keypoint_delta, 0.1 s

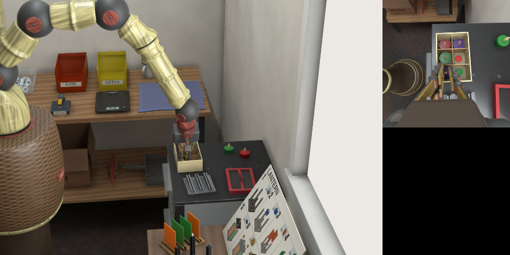R -30 1202 1915, -5 92 40, 99 0 14, 13. Camera 1255, 0 49 87, 100 0 0

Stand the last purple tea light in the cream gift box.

R499499500494500499503500500
